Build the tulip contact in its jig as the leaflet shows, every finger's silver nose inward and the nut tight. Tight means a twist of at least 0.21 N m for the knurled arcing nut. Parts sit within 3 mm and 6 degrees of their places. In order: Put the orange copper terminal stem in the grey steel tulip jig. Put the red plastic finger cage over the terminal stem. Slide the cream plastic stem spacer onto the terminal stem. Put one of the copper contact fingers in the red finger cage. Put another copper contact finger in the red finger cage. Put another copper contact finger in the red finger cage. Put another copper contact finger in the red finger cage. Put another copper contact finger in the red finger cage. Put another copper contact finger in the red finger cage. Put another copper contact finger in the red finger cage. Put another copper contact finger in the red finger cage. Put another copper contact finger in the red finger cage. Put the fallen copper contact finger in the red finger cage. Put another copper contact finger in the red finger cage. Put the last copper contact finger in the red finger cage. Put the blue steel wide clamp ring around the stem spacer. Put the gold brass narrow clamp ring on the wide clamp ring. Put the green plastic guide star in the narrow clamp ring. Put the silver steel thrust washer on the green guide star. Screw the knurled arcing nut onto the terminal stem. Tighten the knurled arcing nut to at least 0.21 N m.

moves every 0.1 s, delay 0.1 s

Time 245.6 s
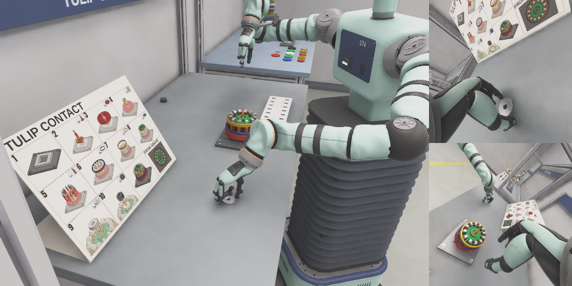C531 R527579520500600500449500414027t513512605i513566605m505536562e550570604 L509638409500600499589500545027t513488604i513433605m505464562e596579386

Lt500497500i500502500
Lt500495500i500505500
hold
Lt500495500i500505500
L501499500500501500500t500496500i500505500
Lt500496500
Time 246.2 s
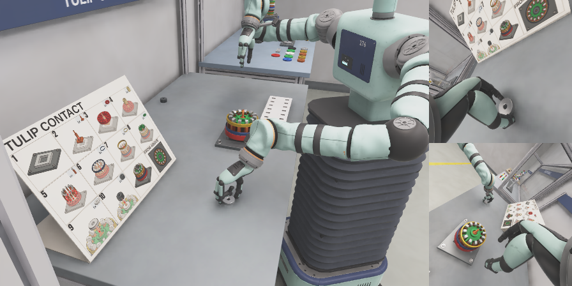C531 R527579520500600500449500414027t513512605i513566605m505536562e550570604 L509638409500600499589500545020t513484604i513439605m505464562e596579386

Lt500496500i500505500
R501499500 Lt500499500i500501500
Lt500496499i500505499m500500499
Lt500494499i500507499m500500497
Lt500493499i500508499
Li501507499m500500497
